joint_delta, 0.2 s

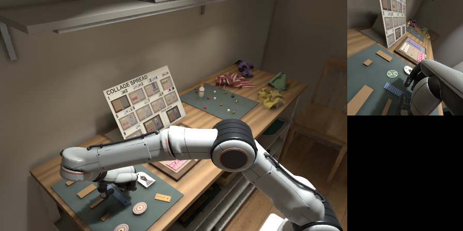R joints -35 41 71 -66 108 99, 639 245 41, 8 0 -100, -1 -100 0, 10, tips 24 44 155, 25 89 157, 9 62 106, -14 57 94, -30 56 85. Torso joints 379. Base. Camera 76 600 790, 54 -64 -54, -75 -66 3

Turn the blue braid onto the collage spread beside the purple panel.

R500507511510479519499t500500500i500500500m500500500r500500500l501500500 B500500500
